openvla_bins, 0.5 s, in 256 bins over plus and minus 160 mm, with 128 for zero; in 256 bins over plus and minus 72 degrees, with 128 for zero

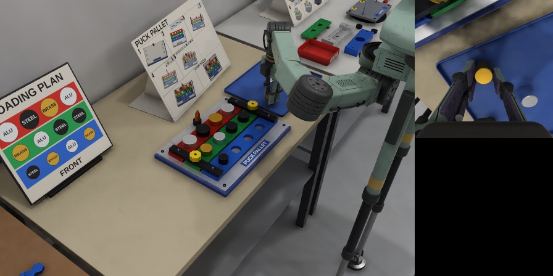R 222 -150 1612, -1 75 66, -50 -57 65, 28. Base. Camera 985, 1 -75 -66

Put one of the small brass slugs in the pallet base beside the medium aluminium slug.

116 107 76 128 128 128 40 128 128 128
